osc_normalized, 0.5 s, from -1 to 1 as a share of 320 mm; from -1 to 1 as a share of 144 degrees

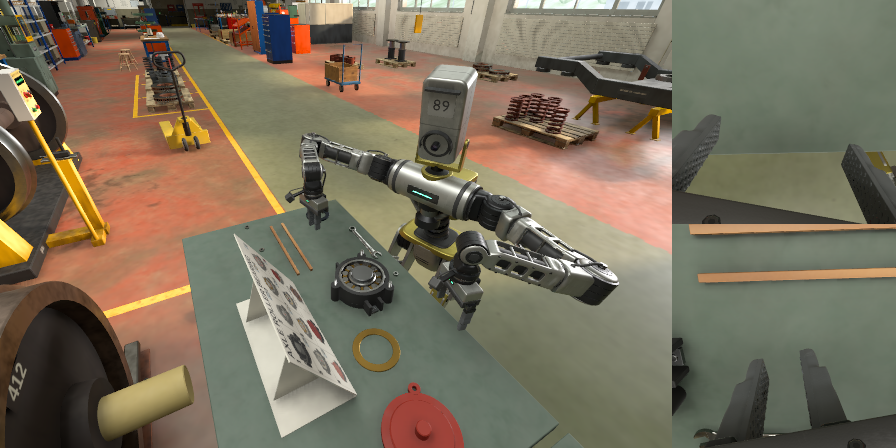R 359 -271 124, 0 0 -100, -11 -99 0, 26. L 362 269 124, 0 0 -100, -53 -85 0, 96. Base. Camera 957 433 774, -58 -58 -58, -71 71 0

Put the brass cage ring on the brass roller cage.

[0.000, 0.000, 0.000, 0.000, 0.000, 0.000, 0.52, 0.000, 0.000, 0.000, 0.000, 0.000, 0.000, -0.75, 0.041, -0.002, -0.045]
